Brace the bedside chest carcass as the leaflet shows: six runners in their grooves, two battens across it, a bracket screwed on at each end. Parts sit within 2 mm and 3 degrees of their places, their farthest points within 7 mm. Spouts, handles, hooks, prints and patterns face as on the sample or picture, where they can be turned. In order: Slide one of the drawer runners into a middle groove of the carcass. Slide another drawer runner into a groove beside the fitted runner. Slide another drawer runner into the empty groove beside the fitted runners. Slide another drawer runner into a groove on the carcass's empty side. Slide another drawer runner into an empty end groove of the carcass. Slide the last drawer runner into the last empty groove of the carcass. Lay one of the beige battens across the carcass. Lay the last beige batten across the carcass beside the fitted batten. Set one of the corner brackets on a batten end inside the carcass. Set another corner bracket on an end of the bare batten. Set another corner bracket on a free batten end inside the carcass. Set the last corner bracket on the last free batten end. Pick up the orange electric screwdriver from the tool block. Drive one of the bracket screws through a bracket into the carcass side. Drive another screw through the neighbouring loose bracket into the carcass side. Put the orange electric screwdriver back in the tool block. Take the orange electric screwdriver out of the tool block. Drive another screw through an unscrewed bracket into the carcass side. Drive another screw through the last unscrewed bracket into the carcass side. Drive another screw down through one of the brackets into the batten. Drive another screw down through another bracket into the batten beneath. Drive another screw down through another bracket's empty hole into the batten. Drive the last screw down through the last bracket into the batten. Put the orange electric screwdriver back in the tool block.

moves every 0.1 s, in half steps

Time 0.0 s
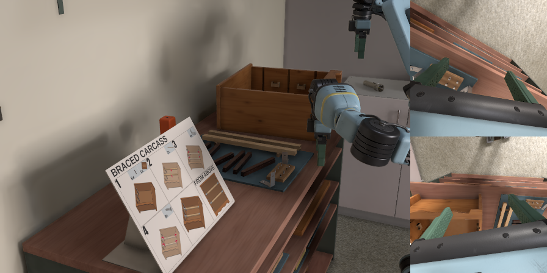C521 R640597701500600501482501402110e709568723 L586658603500600500483500402110e601614529

hold
R500496500 L500494500e498506502
R502484500e493498515 L500482500e496510504
R504468500e490488521 L500468500e497506506
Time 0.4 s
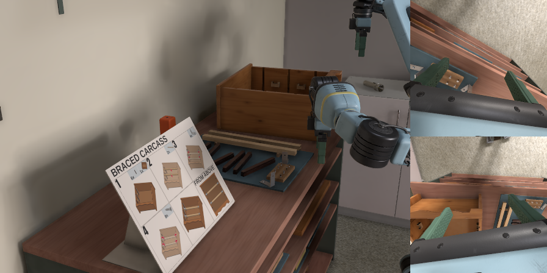C521 R641594701500600501482501402110e709567724 L586655603500600500483500402110e601615529

R502456500500500502500e491474515 L500456502500500502500e499494508
R502446500e493466507 L502446500e501484510
R502448500e494464503 L502446500e503480510
R502456500e498462502 L500454500e505478508
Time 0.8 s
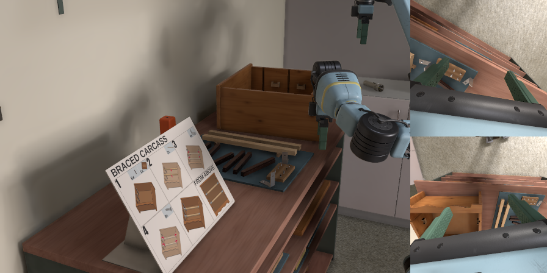C521 R641583701499600501482501402110e707560726 L586643603499600501483500402110e601612531

R500460500e500460502 L500460500e507474505
R500460500e502458502 L500460500e507472505
R500458500e502458500 L500458500e509472507
R500460500e502458500 L500460500e511472507
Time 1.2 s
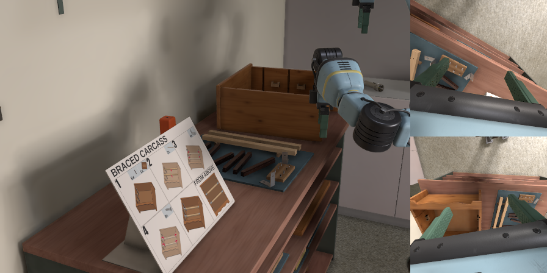C521 R641574701499600501482501402110e707551726 L587634603499600500483500402110e602606533

R500460500e502456500 L500462500e511476507
R498466500e502456500 L500468500e513480509
R494480501e502460502 L500484500e515486507
R492498501500500498500e496480504 L498500500500500498500e509506507
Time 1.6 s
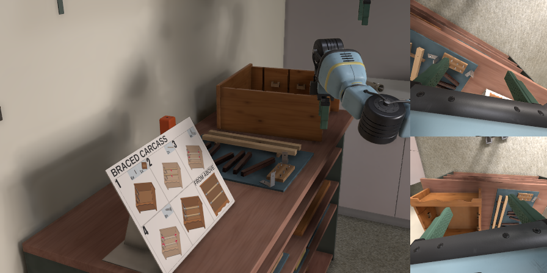C521 R641567701499600501482501402110e708542726 L586628603499600500483500401110e605602535

L498506500e503514506
L500506500
R502494500
hold
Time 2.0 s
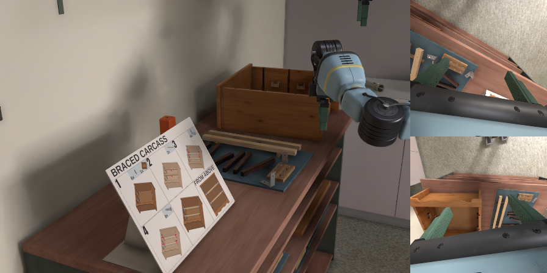C521 R640568701500600501482501402110e707541726 L586629603500600500483500401110e606604535

hold
L498500502
L494500505500500504500
L489498507503498508500
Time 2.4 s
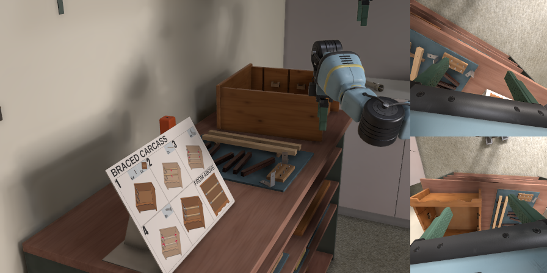C521 R640568701500600501482501402110e707541726 L585629604498600501483500401110e606604536

L481498512503498514500
L475498516504498520500
L470496521506498524500e500486500
L462494524507498527500e500482500
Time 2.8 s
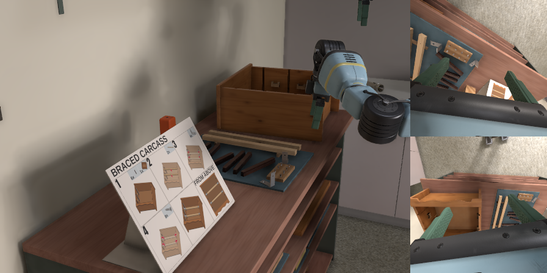C521 R640568701500600501482501402110e707541726 L579629608483598504485501401110e606602536

L454490526507500533500e500484502
L451486533510502537500e500486502
L449476537510502541500e500484502
L447470539510506545500e500482502
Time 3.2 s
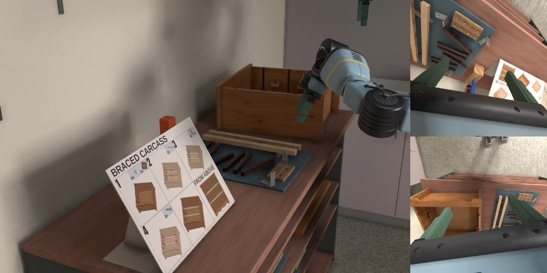C521 R640568701500600501482501402110e707541726 L568625615455589511483503402110e605598537

L446460543513510551500e500480500
L448446545513514555500e500480500
L450432547511520557500e502478496
L452412547510528561500e503474490
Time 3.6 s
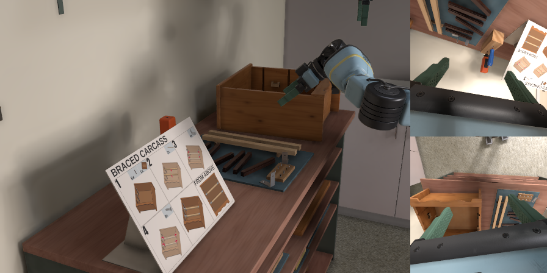C521 R640568701500600501482501402110e707541726 L557612626425562526469501405110e606594537

L460394546506536568500e504474480
L474382541503540570500e506474473
L492374539497542573500e507474471
L509376535489542577500e509472469
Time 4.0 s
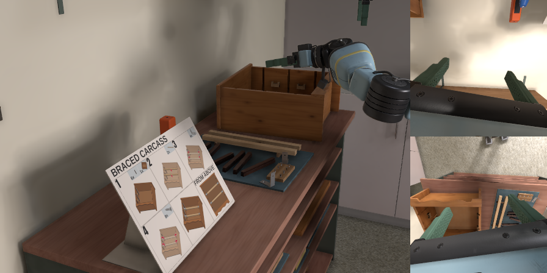C521 R640568701500600501482501402110e707541726 L553586635416518551446477419110e607588532

L521388526480542580500e511474463
L525400512468538585500e512476459
L528416499458532588500e516476452
L533436491452526591500e518478452
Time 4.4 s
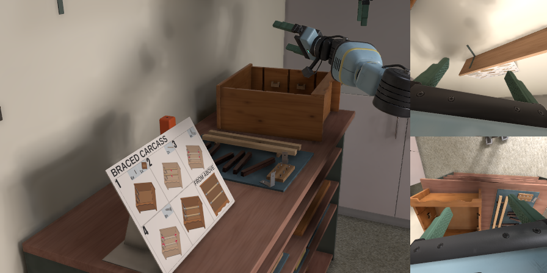C521 R640568701500600501482501402110e707541726 L559566637433484573461425447110e610582523

L539458486450522591500e520478452
L541482486446520587500e520482454
L540500482442518584500
L536514476441516582500
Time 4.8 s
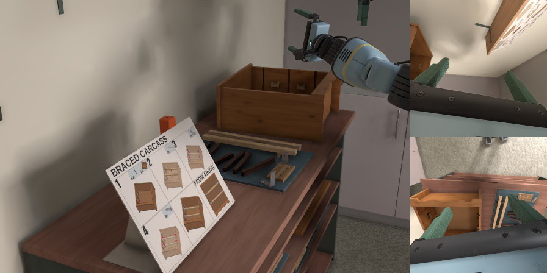C521 R640568701500600501482501402110e707541726 L568563633458483589517402489110e614577513

L529532471443514578500
L521546466443514572500
L514554458442512568500
L506560453444510562500
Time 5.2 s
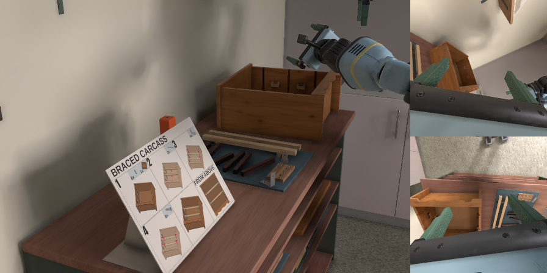C521 R640568701500600501482501402110e707541726 L572574625471505595566429524110e620574504

L499562448447510555500
L495560444448510549500
L491556443452508543500e518500474
L487550445455508536500
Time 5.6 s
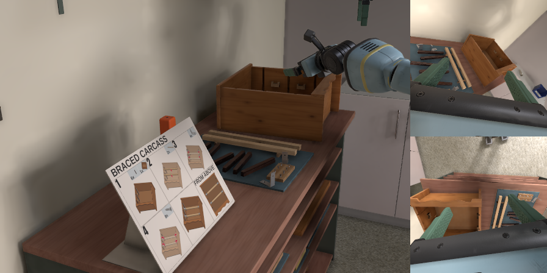C521 R640568701500600501482501402110e707541726 L570587612471530591587469538110e625573497

L485546447459506532500
L487538451464506527500
L488532455472504521500
L488524461477502516500
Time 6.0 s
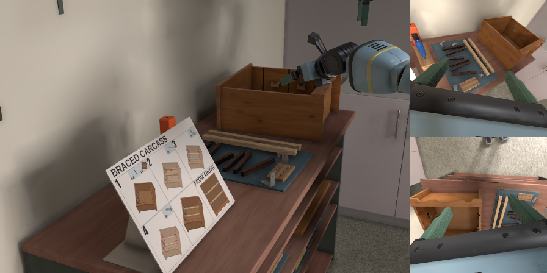C521 R640568701500600501482501402110e707541726 L568595602467546582592497539110e628573493

L491518471481502512500
L494512482487502507500
L497506492
hold
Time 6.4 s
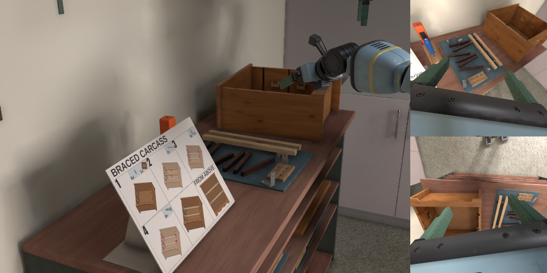C521 R640568701500600501482501402110e707541726 L567597598465551579592504538110e629573492

hold
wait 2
R500500502
R503502506500502502500
R503502514498504502500
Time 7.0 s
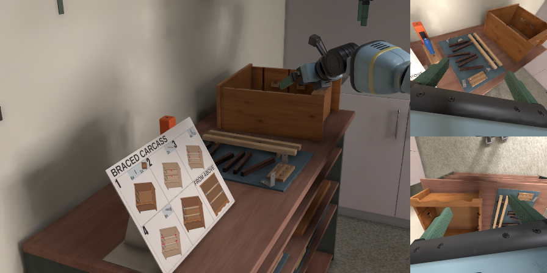C521 R641568702499600501481501402110e707542726 L567597598465551579592504538110e629573492

R506502520498506504500e517506506
R506504524499508506500e523506508 L500500500
R509504527497508506500e525510512
R511506531497510506500e527514513
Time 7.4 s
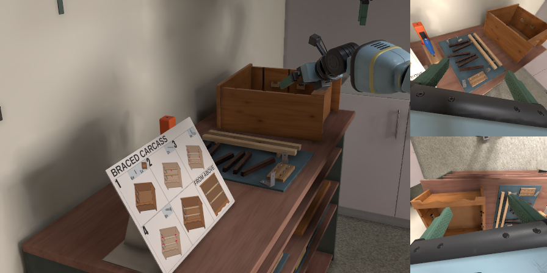C521 R642569708495600499475498403110e712544729 L567597598465551579592504538110e629572492

R512510537497512508500e531518513
R512512541495512511500e534522517
R512514543495512511500e534526519
R514518543495512511500e536530519
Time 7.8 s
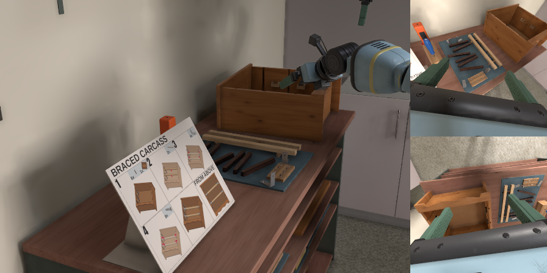C521 R645572717487599496467492406110e719549732 L567597598465551579592504538110e629572492

R512524545493512511500e536536521
R512526543491512511500e534540521
R510532541491512511500e532544521
R508538539489510511500e530550523
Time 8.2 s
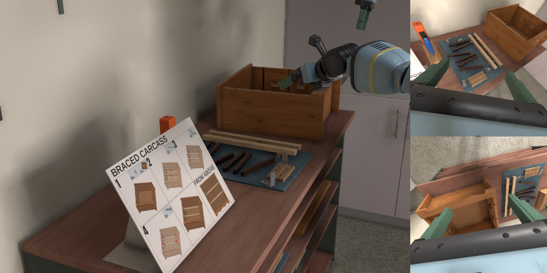C521 R647579726478597490459482410110e727558737 L567597598465551579592504538110e629573492

R503540536489510511500e526554524
R497544528489508511500e520556522
R490550521489504511500e514560523
R485550513489502511500e506564524
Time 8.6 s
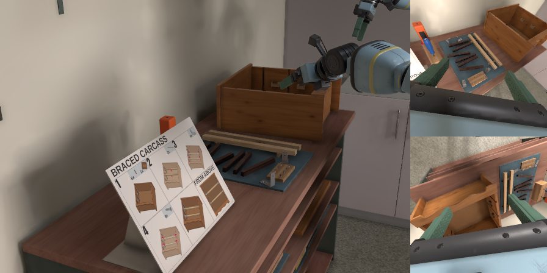C521 R646589732469594483458470414110e732571742 L567597598465551579592504538110e629573492

R480552506487502511500e500564522
R474552496487498511500e496562518
R466548485489496511500e484560518
R459548474489494509500e474564519
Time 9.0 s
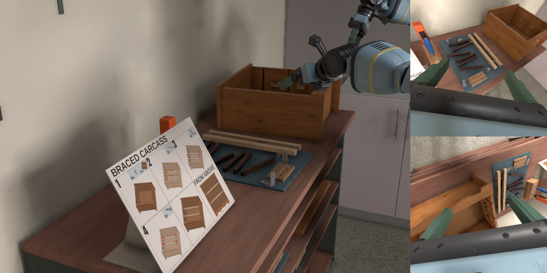C521 R639601730462589473462459417110e730585747 L567597598465551579592504538110e629573492

R454542464489494509500e463554516
R453538452489492509500e459546514
R453534444491490507500
R454526436490490505500e447538511
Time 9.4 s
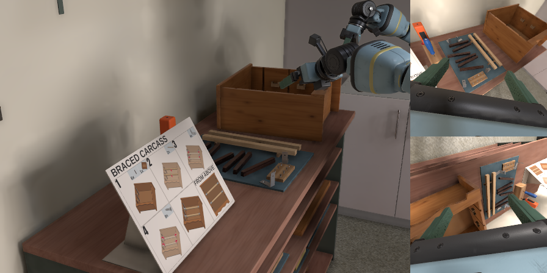C521 R629609719459584464470450418110e721596750 L567597598465551579592504538110e629572492

R455524430490492501500e442528505 Le502500500
R457516424492492501500e440518504
R460510419496490500500e436508500
R466510419498488500500e438506498
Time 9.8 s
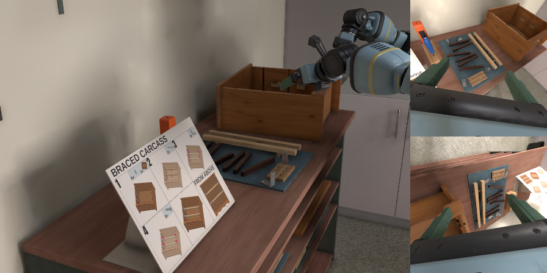C521 R620612702462582457476447419110e707601751 L566597598465551579592504538110e629573492

R470504420500490500500e437496494
R477506422502490498500e443486493
R481502423504490500500e443480489
R485502427506492499500e445478487
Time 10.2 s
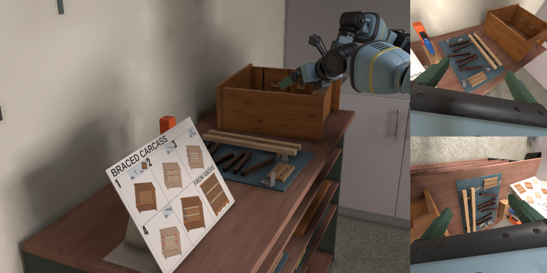C521 R614613684466583457482449416110e694598749 L567597598465551579592504538110e629573492

R489504431508492497500e451468487
R492504438508492499500e456462484
R495504446510494499500e460464484
R497506452512494499500e460466482
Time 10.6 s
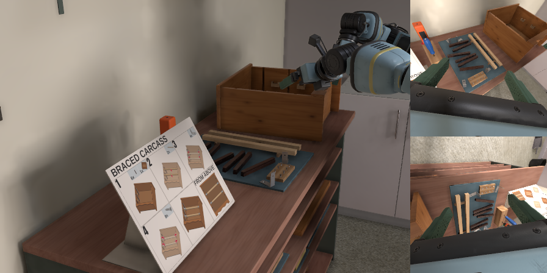C521 R613614671469587461486455412110e683591745 L567597598465551579592504538110e629573492

R500504458512496501500e468460481
R501506464512498501500e476460484
R501506470512498501500e476464482
R502506476510498501500e480464482
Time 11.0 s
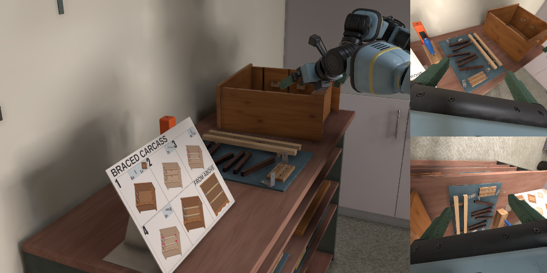C521 R613615664469590469488464407110e677582741 L567597598465551579592504538110e629573492

R502504480510498501500e484466483
R503506486510500501500e489468485 Le502496500
R501506488508500501500e491472485
R501504492508500499500e493474487
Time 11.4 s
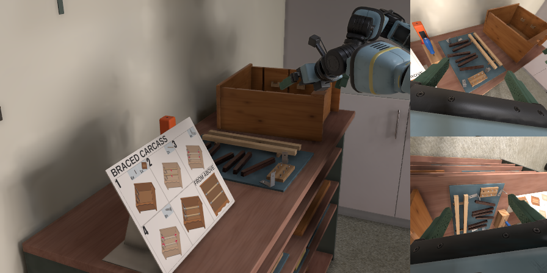C521 R613617661468592475489471405110e674575738 L566597598466551579592504538110e629573492

R501502494506500499500e495478488
R502502496504500502500
R502502498504500502500
hold
